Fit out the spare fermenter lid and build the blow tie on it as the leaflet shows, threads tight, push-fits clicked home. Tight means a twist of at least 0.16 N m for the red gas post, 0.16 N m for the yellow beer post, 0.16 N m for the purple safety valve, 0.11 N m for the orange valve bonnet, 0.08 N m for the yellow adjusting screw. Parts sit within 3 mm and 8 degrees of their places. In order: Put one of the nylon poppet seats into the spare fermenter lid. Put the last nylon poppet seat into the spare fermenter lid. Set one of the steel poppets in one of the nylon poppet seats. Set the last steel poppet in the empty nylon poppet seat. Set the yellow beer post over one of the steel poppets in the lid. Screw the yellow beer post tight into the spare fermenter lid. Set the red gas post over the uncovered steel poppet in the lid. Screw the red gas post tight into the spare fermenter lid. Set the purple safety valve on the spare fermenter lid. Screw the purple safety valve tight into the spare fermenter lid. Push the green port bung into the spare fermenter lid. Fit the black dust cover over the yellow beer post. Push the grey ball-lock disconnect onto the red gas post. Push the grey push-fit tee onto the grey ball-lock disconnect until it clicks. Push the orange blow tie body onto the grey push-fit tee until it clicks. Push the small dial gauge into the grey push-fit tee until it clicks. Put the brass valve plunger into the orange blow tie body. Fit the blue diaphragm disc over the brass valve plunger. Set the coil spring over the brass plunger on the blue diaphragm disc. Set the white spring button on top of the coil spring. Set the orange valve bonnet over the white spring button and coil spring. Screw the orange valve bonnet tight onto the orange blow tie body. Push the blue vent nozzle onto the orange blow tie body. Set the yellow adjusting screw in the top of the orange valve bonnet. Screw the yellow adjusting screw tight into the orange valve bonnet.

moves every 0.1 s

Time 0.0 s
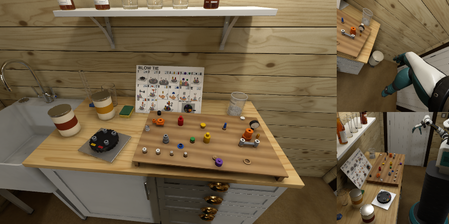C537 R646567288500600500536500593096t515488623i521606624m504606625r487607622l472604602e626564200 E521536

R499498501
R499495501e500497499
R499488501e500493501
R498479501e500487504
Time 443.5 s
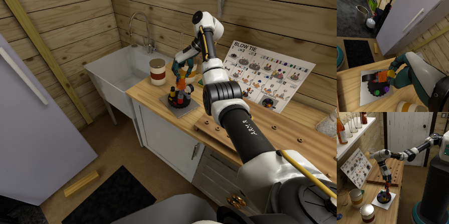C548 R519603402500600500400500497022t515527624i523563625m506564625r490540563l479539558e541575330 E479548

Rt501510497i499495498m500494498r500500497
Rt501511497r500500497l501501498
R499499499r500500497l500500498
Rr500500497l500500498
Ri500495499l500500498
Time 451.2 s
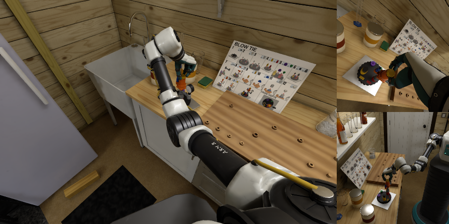C548 R520604402500600500576500565027t510527624i524567625m506570626r490542556l478542551e515593316 E479548

R505490499t502492500i499508500m500507500r500499504l500500502
R513482498t503488500i500512500m500509499l501498504
R529479496t503490500i500510500r500497504l501497504
R544481494r500498504l501498505
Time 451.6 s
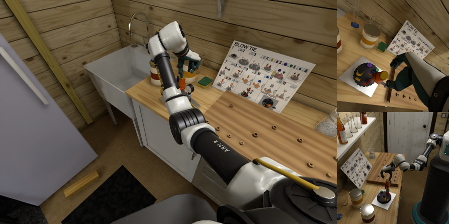C548 R526599402500600500576500565047t513516624i524578625m506579625r490540561l478540555e519593318 E479548

R553483494t502498500m500501500l500500503
R555483494r500500502l500500503
R553483493t501500500r500500502
R549485493
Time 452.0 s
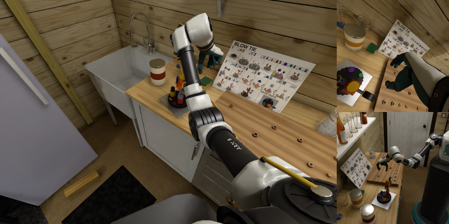C548 R548592400500600500576500565050t515514624i524579625m506580625r490539564l478539559e534594321 E479548

R536493495r500501501
R522503496r500501501
R509505497
hold
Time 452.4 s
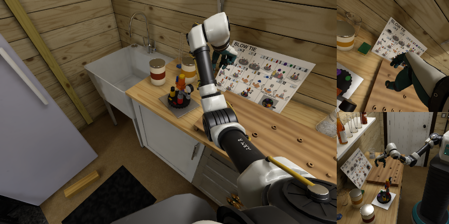C548 R559592399500600500576500566050t515514624i524579625m506580625r490540566l478539559e543595321 E479548

hold
hold
hold
hold
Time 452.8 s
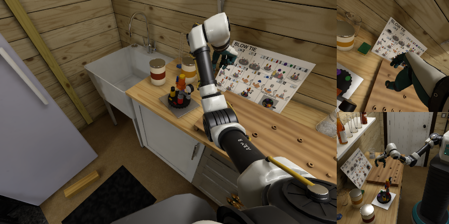C548 R559592399500600500576500565050t515514624i524579625m506580625r490540566l478539559e543595321 E479548

hold
hold
hold
hold
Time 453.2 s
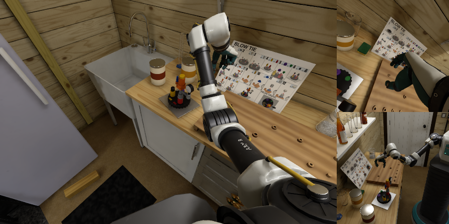C548 R559592399500600500576500565050t515514624i524579625m506580625r490540566l478539559e543595321 E479548

hold
hold
hold
hold
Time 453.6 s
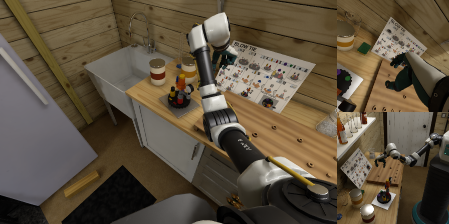C548 R559592399500600500576500565050t515514624i524579625m506580625r490540566l478539559e543595321 E479548

done
